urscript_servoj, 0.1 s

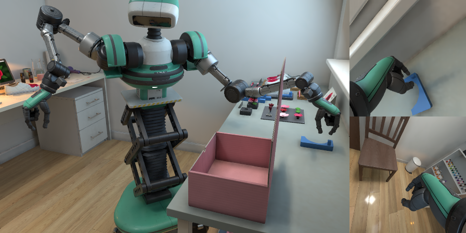R joints 49 137 -63 139 63 -61 108, 262 -536 143, 0 0 -100, 20 -98 0, 13, tips 15 27 124, 15 67 126, 7 43 74, -10 40 66, -22 40 59. L joints 51 24 10 68 -2 -78 21, 639 508 75, 0 0 -100, -75 -66 0, 10, tips 15 -29 125, 15 -64 125, 6 -43 75, -10 -40 66, -21 -39 59. Torso joints 203. Base. Camera 1359 -454 519, -87 37 -34, 40 92 -2
servoj([0.8582, 2.3961, -1.0991, 2.4325, 1.0996, -1.0571, 1.8828]) # right
rq_move(220) # right
set_thumb([0.015, 0.027, 0.124]) # right
set_index([0.015, 0.067, 0.126]) # right
set_middle([0.007, 0.043, 0.074]) # right
set_ring([-0.010, 0.040, 0.066]) # right
set_little([-0.022, 0.040, 0.059]) # right
servoj([0.8877, 0.4203, 0.1665, 1.1861, -0.0271, -1.3665, 0.3714]) # left
rq_move(228) # left
set_thumb([0.015, -0.029, 0.125]) # left
set_index([0.015, -0.064, 0.125]) # left
set_middle([0.006, -0.043, 0.075]) # left
set_ring([-0.010, -0.040, 0.066]) # left
set_little([-0.021, -0.039, 0.059]) # left
set_torso([0.203])
set_base([0.000, 0.000, 0.0000])

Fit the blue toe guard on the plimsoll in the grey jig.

rq_move(221) # right
set_thumb([0.014, 0.027, 0.124]) # right
set_little([-0.021, 0.040, 0.059]) # right
servoj([0.8968, 0.4226, 0.1652, 1.1528, -0.0269, -1.3418, 0.3687]) # left
rq_move(227) # left
set_thumb([0.016, -0.029, 0.124]) # left
set_index([0.015, -0.065, 0.125]) # left
